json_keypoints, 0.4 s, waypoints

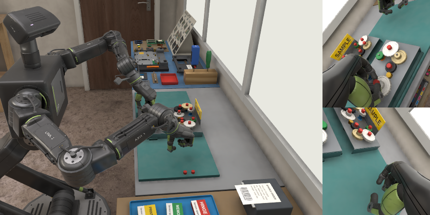R 564 -234 52, -1 0 -100, 83 56 -1, 11, tips 18 29 107, 17 66 108, 6 43 74, -10 41 66, -21 40 59. L 459 24 67, -1 0 -100, -87 50 0, 2, tips 18 -34 106, 18 -57 108, 7 -46 63, -10 -43 56, -22 -42 51. Base. Camera 401 -1081 715, 10 87 -49, 99 -10 2
{"right": {"points": [565.0, -234.8, 172.5, 550.9, -243.2, 52.6, 576.5, -225.8, 52.4], "thumb": [17.9, 28.6, 106.8], "index": [17.3, 66.1, 107.9], "middle": [5.9, 43.1, 73.8], "ring": [-9.6, 40.7, 66.3], "little": [-21.1, 39.7, 58.9]}, "left": {"points": [459.4, 24.9, 187.5, 449.1, 30.0, 67.5, 468.6, 18.8, 67.5], "thumb": [18.2, -33.8, 106.4], "index": [18.5, -57.0, 108.1], "middle": [6.8, -45.5, 63.0], "ring": [-9.9, -43.5, 55.7], "little": [-22.2, -42.2, 50.9]}, "base": [0.0, 0.0, 0.000]}

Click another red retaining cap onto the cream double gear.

{"right": {"points": [607.2, -322.7, 147.0, 596.2, -334.2, 27.0, 616.8, -310.6, 27.0], "index": [17.1, 65.4, 108.0], "middle": [5.9, 43.3, 74.1], "ring": [-9.6, 40.7, 66.5], "little": [-21.2, 38.7, 59.8]}, "left": {"points": [459.5, 25.7, 187.5, 450.1, 30.3, 67.5, 467.4, 20.4, 67.4], "thumb": [18.5, -38.8, 104.3], "index": [19.6, -51.0, 105.1], "middle": [6.9, -45.5, 62.9], "ring": [-10.0, -43.7, 55.3], "little": [-21.9, -42.2, 50.9]}, "base": [0.1, 0.2, 0.000]}
